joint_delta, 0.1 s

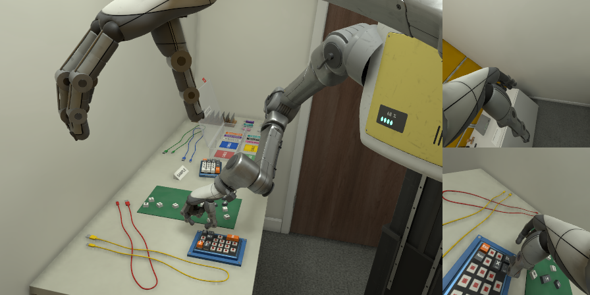R joints -16 55 -41 119 -12 -73 104, 358 -425 44, 0 0 -100, 71 -70 0, 18, tips 15 26 125, 18 73 123, 7 47 80, -11 43 71. L joints 90 42 -59 106 64 -97 78, 676 35 575, 0 0 -100, -100 0 0, 104, tips 9 10 133, 25 -112 135, 6 -113 135, -11 -113 131. Torso joints 882. Base. Camera 784 387 697, -47 -79 -39, -87 48 7

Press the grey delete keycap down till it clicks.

R463525521525510508509499t501502498i500500500m500500499r500500499 L500503502506501498503500 B500500500
